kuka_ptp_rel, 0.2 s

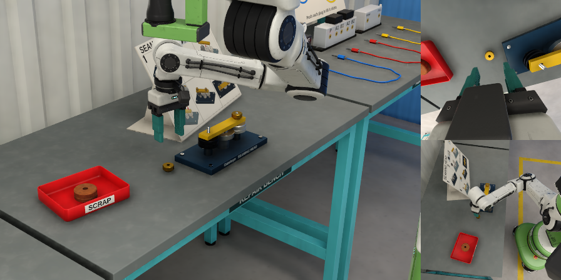R joints -76 -59 78 130 59 -102 57, 627 -252 108, 0 0 -100, -50 -86 0, 55. Torso joints 482. Base. Camera 28 1107 797, 30 -85 -43, -94 -34 1

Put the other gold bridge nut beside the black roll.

PTP_REL {A1 0.17, A2 2.10, A3 -2.87, A4 -2.37, A5 -3.55, A6 1.66, A7 -14.56}
